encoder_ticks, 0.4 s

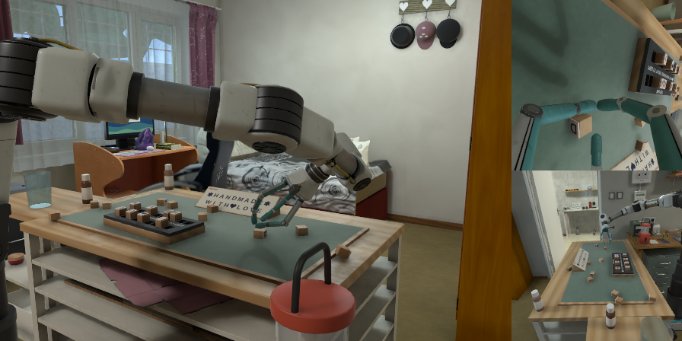R joints 77 55 -103 56 -36 81 96, 571 -288 66, -13 72 -68, 39 67 63, 26, tips 0 -7 199, 6 3 199, -39 22 199. Torso joints 488. Base. Camera -362 -863 398, 84 52 -17, 53 -85 0
2926,2678,877,2680,1637,2971,3139,26,0,-7,199,6,3,199,-39,22,199,488,0,0,2048

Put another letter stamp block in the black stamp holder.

2908,2629,875,2603,1651,2985,3113,26,0,-7,199,6,3,199,-39,22,199,488,0,0,2048
